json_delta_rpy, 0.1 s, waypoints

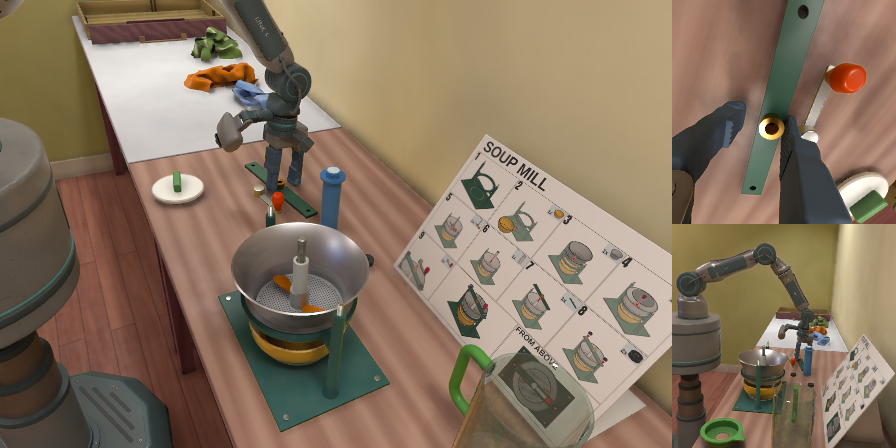R 569 -190 797, -14 3 -99, -96 22 14, 47. Camera -125 -855 1413, 66 45 -60, 61 -79 8

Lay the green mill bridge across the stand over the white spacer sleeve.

{"arm": {"position": {"x": 0.1, "y": 0.5, "z": 0.1}, "rotation": {"roll": -0.2, "pitch": -0.4, "yaw": -0.3}, "grip": 0.11}}
